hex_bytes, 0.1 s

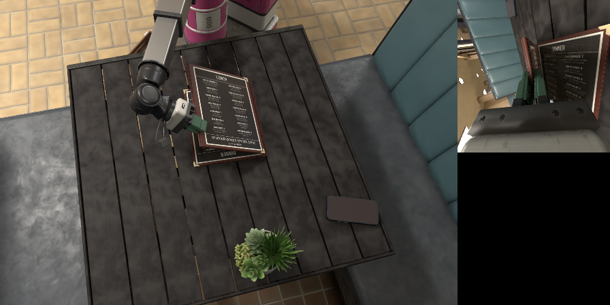R -54 999 514, 84 50 -21, -53 84 -9, 8. Camera 1144, 3 92 40, 100 -3 0

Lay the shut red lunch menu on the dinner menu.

81684A80780380E804FF6
